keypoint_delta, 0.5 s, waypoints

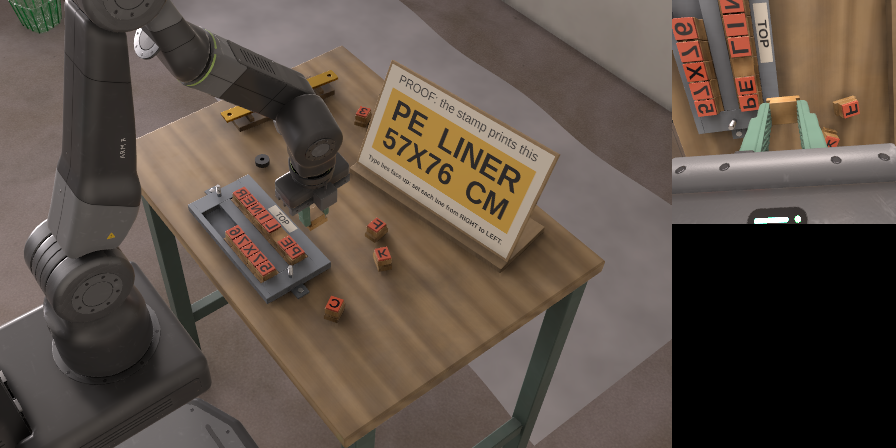R -40 1014 912, 0 98 19, 80 -11 58, 26. Base. Camera 1114, 0 75 66, 100 0 0

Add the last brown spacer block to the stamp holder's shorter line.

R367520530510498510488500495 B500500500
